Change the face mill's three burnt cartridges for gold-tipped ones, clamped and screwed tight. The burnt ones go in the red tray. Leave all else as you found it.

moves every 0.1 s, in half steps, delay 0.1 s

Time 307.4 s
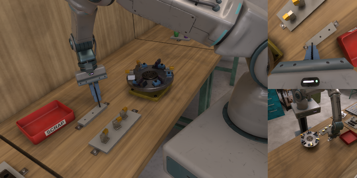C533 R451620419507598481408499461004e483510372

R495444508
R498414506
R500398504e524446478
R504388504500506500500e528444476
R515392509502518498500
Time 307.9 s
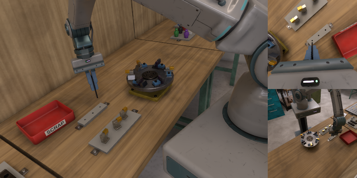C533 R450605420507598481408499461004e487501369

R548428524507550493500
R579466541513580487500
R594492550513598485500
R598498552515602485500e502494496
R600498552515602487500e498502500
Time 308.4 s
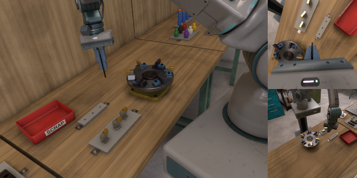C533 R464589427505599485401507511004e493491366

R598500550515602489500e498504504
R598500552513602491500e497508512
R598500552513602491500
R598500552513604493500
R596498550512604495500
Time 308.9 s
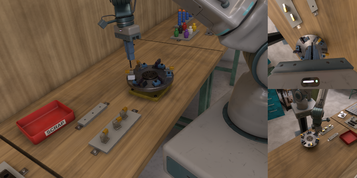C533 R489589441503600492450509586004e493492368

R598498550510604497500e497522534
R596500550510600497500
R585502545508590499500
R569504536508574501500
R544512522506546500500
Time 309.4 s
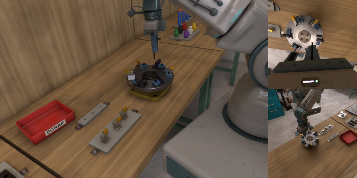C533 R514589454500600498536502593004e493497377

R519518510502522498500
R504514502
R502506500
hold
hold
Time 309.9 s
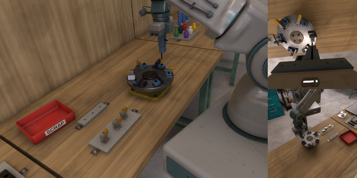C533 R520592457500600500556500583004e493500381

hold
hold
hold
R500506502500484502500
R500514504500466502500e503500508
R500520506500452500500
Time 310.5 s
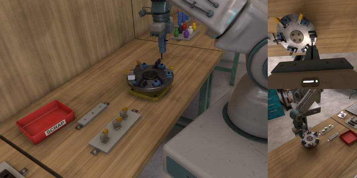C533 R520593457500600500549500587004e493500381

R498522506500446500500
R500518506500450500500
R502514504498462500500
R500508502500480500500
hold
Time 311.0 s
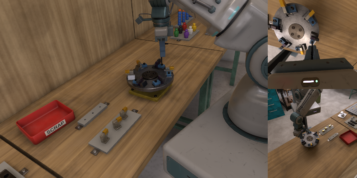C533 R519598459500600500512500599004e495499384

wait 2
R500500500
R500502500
R500508498
R500512500
R500512500
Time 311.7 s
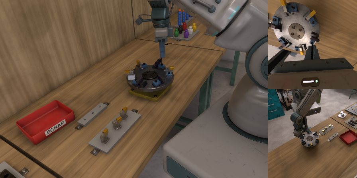C533 R519598459500600501511499599004e495499385

R500512500498500500500
hold
hold
R500496500
R500482500
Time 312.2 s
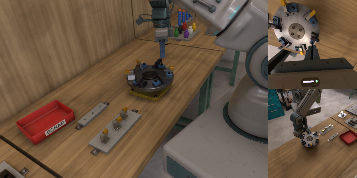C533 R519598459499600500511500599004e496499385

R500470500
R500468498e501490488
R500480500
R500490500
R500496500
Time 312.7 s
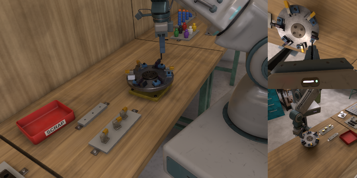C533 R519593459500600500511500599004e496497383

hold
hold
hold
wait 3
R500506498500516500500
R502512498500532500500
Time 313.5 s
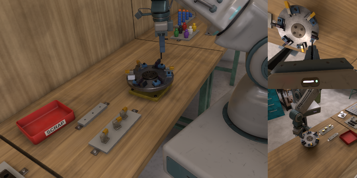C533 R519592459500600500512500599004e496497383

R502518498500548500500
R500522498502554500500
R500518496502548498500
R500514496500536498500
R502506500500520500500
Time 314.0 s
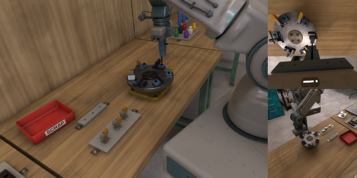C533 R520597458500600500550500587004e493502383

hold
R502500500
hold
R500500500500500500500
hold
R500500500
R500502500
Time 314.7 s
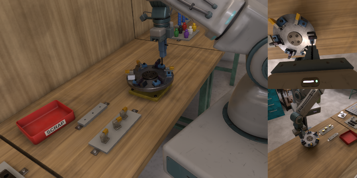C533 R520598458500600500555500583004e493503383

R500506500e494510500
R500512500
R500512500
hold
hold
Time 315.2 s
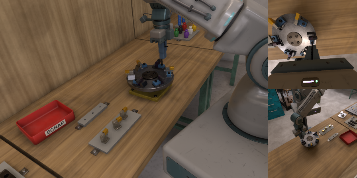C533 R520599458500600500555500584004e492504384

R502504502500452500500
R502504504498406500500
R500504506498382500500e527470514
R500504506498378502500
R498504506498378502500e531470515
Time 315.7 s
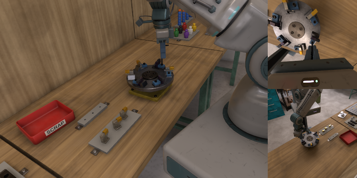C533 R520599459500600500496500600004e496500385

R496504504496378502500
R494504503496378500500
R494504501498378502500e537472515
R494504501498378502500
R492504499496378502500
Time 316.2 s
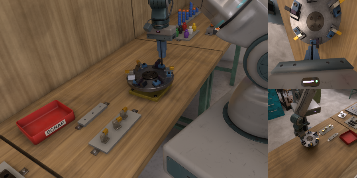C533 R519599460500600501410499544004e504492389

R492504499496378502500
R492504497496378502500e537480515
R492506495496378502500e535482515
R493506493496378502500e537482515
R493506493496378502500e541480515
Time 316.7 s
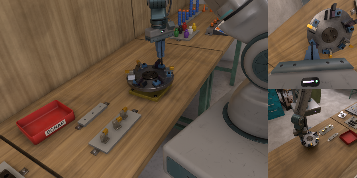C533 R518599460500600501419501442004e514486392

R495506492496378502500e541482515
R495506492498378502500e541484515
R497506492498378502500e541486515
R497506492496378502500e541488515
R497506492496380504500e543490518
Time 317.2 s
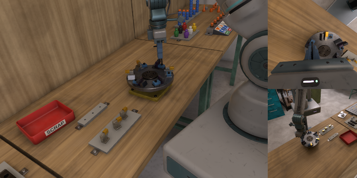C533 R517599459501600501512501401004e524481395

R499506492498380504500e545490518
R499506494498378504500e545492518
R499506494498378504500
R498504496498386504500
R496498498498424504500
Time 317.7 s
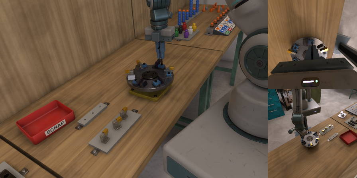C533 R519599458501600501592500462004e535478399

R494492498498476502500
R492492499500542502500
R490494501502594502500e467500485
R490496503502620500500
R496500506500624498500
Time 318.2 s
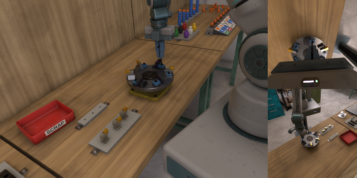C533 R517598458499600500583501444004e536477399

R500500506500624498500
R501500506500624498500
R500500506502624496500e453516484
R500500506502624496500
R502500504502624498500
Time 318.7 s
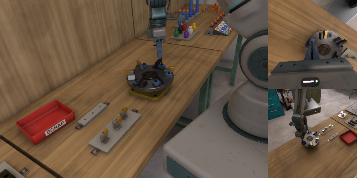C533 R517598459500600500487500401004e525480395

R505498506502624498500e459518487
R508500505502624498500
R506500504502624498500
R508500503502624500500e457524486
R508500501502624500500
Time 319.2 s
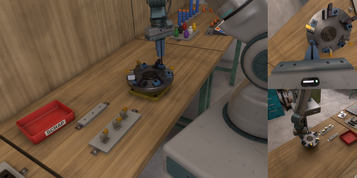C533 R518598460500600500406500467004e514485392

R506500499502624498500
R506500499502624498500
R506500497502624498500
R506500495502624500500e461532487
R504498494502624500500
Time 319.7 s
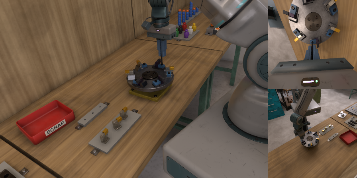C533 R519598460500600500428500570004e504491388

R502500494502624498500
R502500496502624498500
R500500496502624498500e465538485
R499498494502624500500
R497500494502616500500
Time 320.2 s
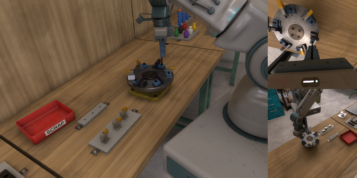C533 R520598458500600500530500595004e495500384

R498500496502574500500e481524492
R502500500500530498500
hold
R500500500500500500500
hold
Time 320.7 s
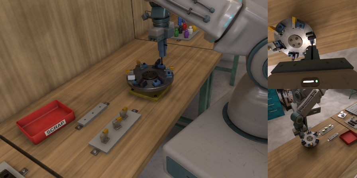C533 R519597458500600500568500573004e490505382

R500502500
R500504500
R502510500
R502512498
R500510500
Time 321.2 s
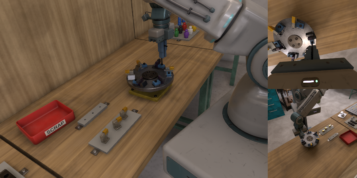C533 R519599458500600500568500574004e491505383

hold
hold
R502504502498452500500
R502504504498402500500e521474512
R502504504498376502500
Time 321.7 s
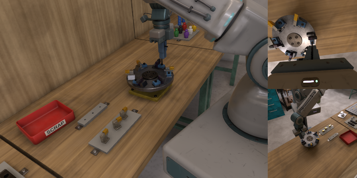C533 R520599458500600500551500586004e491505383

R500504506498374502500e531468515
R500504506496374502500
R498504504496374500500
R496504504498376502500e535468515
R496504502498374502500
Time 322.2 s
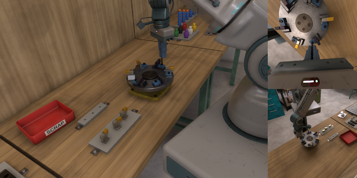C533 R520599460500600501446500584004e500496387

R494504501496374502500
R492504499496374502500e539474517
R492504499496374502500e537478517
R492504497496374502500e537478515
R492504495496374502500
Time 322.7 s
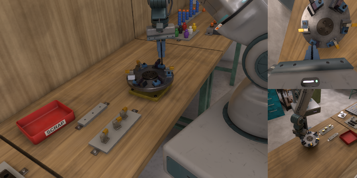C533 R518599461500600501401500490004e509488390

R493506493496374502500
R493506493498374502500
R495506492496374502500
R495506492496374502500e539484515
R495506492496374502500e537486513
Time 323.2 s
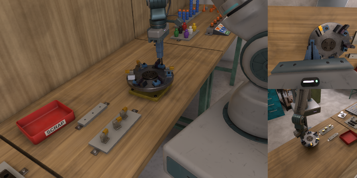C533 R517599460500600501465501407004e520482394

R497506492498374502500e541488515
R497506492498374504500e545488516
R499506492496374504500e545490518
R499506492496374504500e545492518
R499506494498374504500
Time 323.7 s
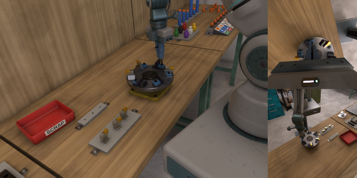C533 R518598458501600500568500426004e530479397

R499504494498382504500
R496498496498424504500
R494492498498476502500
R492492499500542502500
R490494501502592502500
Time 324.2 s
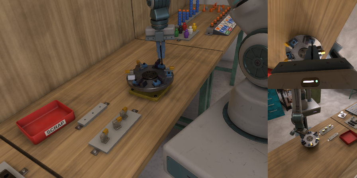C533 R519598458501600500598499479004e538477399

R494498503502620500500e459506487
R498500506500624498500
R498500506500624498500
R500500506502624498500
R501500506502624498500e453514484
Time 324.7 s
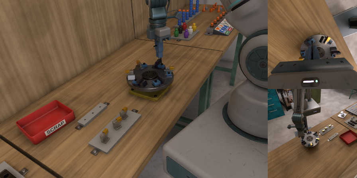C533 R517597458500600500531500405004e529479396

R501500506502624498500
R501500506500624498500
R505500506500624498500
R508500505502624498500
R506500502502624498500e457522484
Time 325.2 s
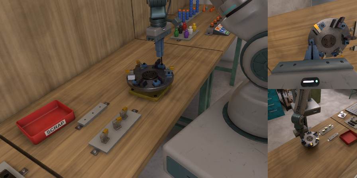C533 R517597460500600500429500430004e518483393

R506500500502624498500
R506498500502624498500
R508500501502624498500e459526487
R508500499502624498500e459530487
R506500497502624498500e461530485
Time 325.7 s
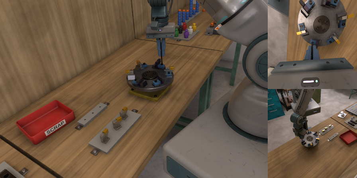C533 R519597460500600500405500532004e508489389

R504498496502624500500
R504498494502624500500e463532485
R504500494502624498500
R502502494502624498500
R500500494502624498500
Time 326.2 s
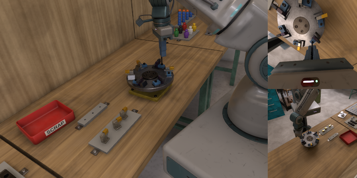C533 R520597459500600500486500599004e498497385

R499500494502624500500e465538485
R496500496502616500500
R496500498502574498500
R500500500500530498500
hold
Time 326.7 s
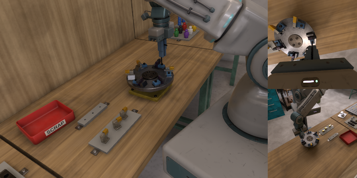C533 R519597458500600500567500574004e491505382

hold
hold
R500502498
R500508500
R500514500
hold
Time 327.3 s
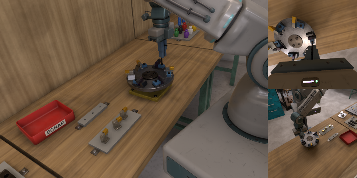C533 R519598458500600500568500574004e490505382

R500504500
hold
hold
R502504502500452502500
R502502504498402502500e523472512
R502502504498378502500
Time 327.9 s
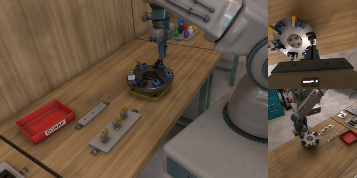C533 R519599458500600500559500581004e491505383

R501502506498376502500e529468514
R500502504498374502500
R498504504496374502500
R496504504496376500500
R494504503496376502500e535474515
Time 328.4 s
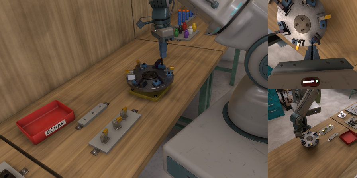C533 R520599459500600501455499589004e499496387

R494504501496374502500
R494504500496374502500
R492504497498376502500e539472515
R492504497496376502500e537476515
R492504495496376502500e539478515
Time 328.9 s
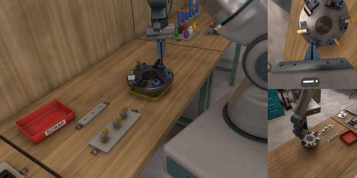C533 R519599461500600501400500501004e509488390

R493504493496374502500e541480515
R495504494496374502500e543478516
R495504492496376502500
R495504492496376502500
R497504492496376504500e541484515
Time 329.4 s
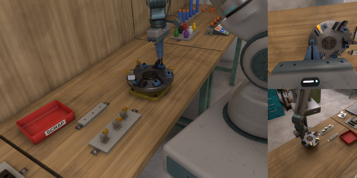C533 R517598460501600501455501411004e519483394

R497504492496376504500e541488515
R497504492498374504500e543488516
R499504492498374504500
R499504492498376504500
R499504494498376504500
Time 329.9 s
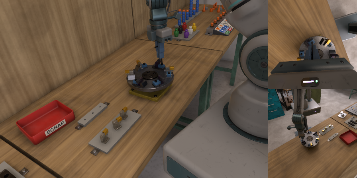C533 R518598458501600501559500419004e530479397

R499504494498382504500
R498498496498424504500
R494492498498476504500e508496497
R492490499500542502500
R490494499502594500500
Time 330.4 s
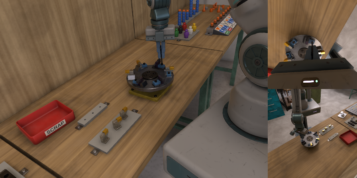C533 R519598458501600500598499482004e538477399

R492498503502622500500
R498500506500626498500
R500500506500624498500
R500500506500624498500e453514486
R503500506502624498500
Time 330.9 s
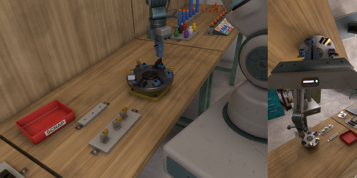C533 R517597458500600500541500409004e529479396

R503500506502624498500
R503500506502624498500
R503500506500624498500
R504500504500624498500e455522486
R506500502502624498500
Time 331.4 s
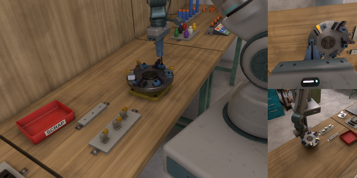C533 R517597460500600500437500423004e518483393

R506500502502624498500
R508498501502624498500
R508500501502624498500e457528486
R506500499502624498500e457530484
R506500497502622498500
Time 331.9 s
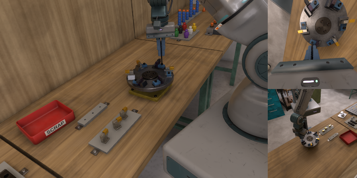C533 R519597460500600500402500522004e508489389

R506500497502624500500
R504500494502624500500e461532485
R502500494502624498500
R500500494502624498500
R500498494502624498500e467536485
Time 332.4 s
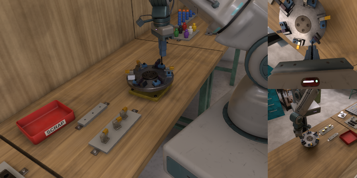C533 R520597459500600500475500597004e498497385

R500500494502624500500
R498500496502616498500
R498500498502576500500
R500500498500530500500
hold
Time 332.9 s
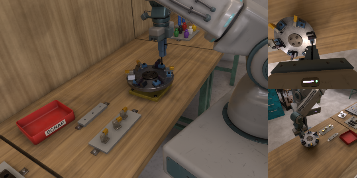C533 R519597458500600500566500575004e491504382

hold
R500502502500500500500
R500504502e494508501
R500510500
R500512500
